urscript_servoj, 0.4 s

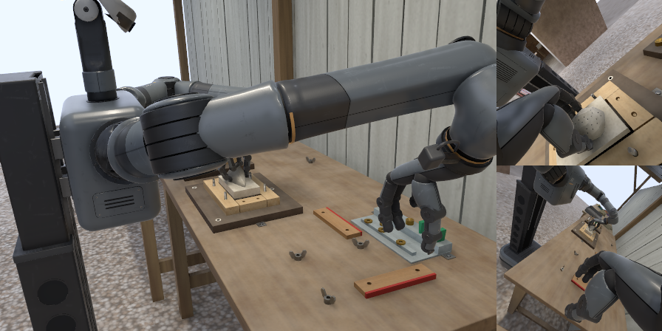R joints 71 107 -67 76 143 -104 -95, 421 -538 239, 0 0 -100, 0 100 0, 54, tips 17 12 124, 27 82 125, 6 82 125, -13 40 66. L joints 66 71 -63 117 123 -105 -118, 406 208 88, -1 -4 -100, 100 -1 -1, 42, tips 17 -13 124, 26 -74 125, 6 -70 125, -14 -43 57. Torso joints 612. Base. Camera 23 -981 542, 32 89 -32, 93 -36 -6
servoj([1.2364, 1.8647, -1.1642, 1.3203, 2.4964, -1.8141, -1.6596]) # right
rq_move(112) # right
set_thumb([0.017, 0.012, 0.124]) # right
set_index([0.027, 0.082, 0.125]) # right
set_middle([0.006, 0.082, 0.125]) # right
set_ring([-0.013, 0.040, 0.066]) # right
servoj([1.1475, 1.2467, -1.0908, 2.0431, 2.1537, -1.8334, -2.0594]) # left
rq_move(145) # left
set_thumb([0.017, -0.013, 0.124]) # left
set_index([0.026, -0.074, 0.125]) # left
set_middle([0.006, -0.070, 0.125]) # left
set_ring([-0.014, -0.043, 0.057]) # left
set_torso([0.612])
set_base([0.000, 0.000, 0.0000])

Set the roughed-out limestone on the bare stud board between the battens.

servoj([1.2354, 1.8674, -1.1649, 1.3220, 2.4978, -1.8134, -1.6616]) # right
set_ring([-0.013, 0.041, 0.066]) # right
servoj([1.1162, 1.2328, -1.1056, 2.0421, 2.1088, -1.8063, -2.0740]) # left
rq_move(184) # left
set_thumb([0.025, -0.069, 0.099]) # left
set_index([0.023, -0.042, 0.114]) # left
set_middle([0.006, -0.041, 0.110]) # left
set_ring([-0.013, -0.042, 0.057]) # left
set_base([0.000, 0.000, 0.0002])
